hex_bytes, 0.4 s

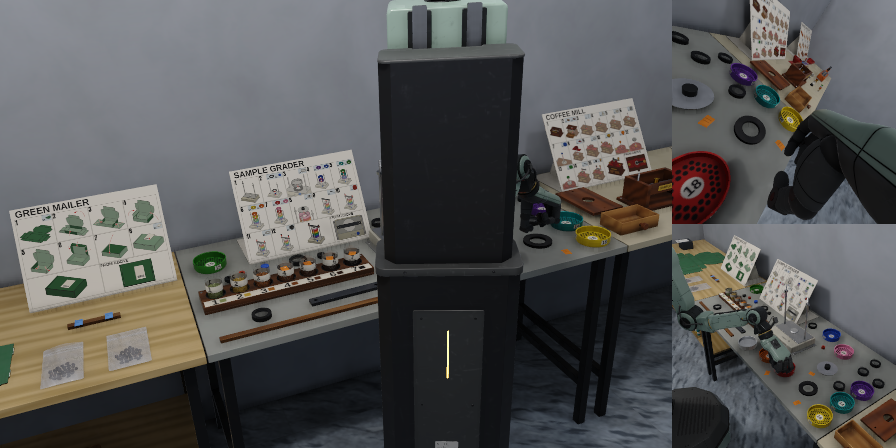R 537 850 1692, 0 100 0, 86 -1 51, 16, tips 22 31 129, 23 81 131, 8 53 90, -14 48 80. Base. Camera 957, -3 42 91, 100 6 0

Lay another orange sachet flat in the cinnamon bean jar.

6C8BC59677D57F9B4CDBF800800800800800800800800800800800800800800800
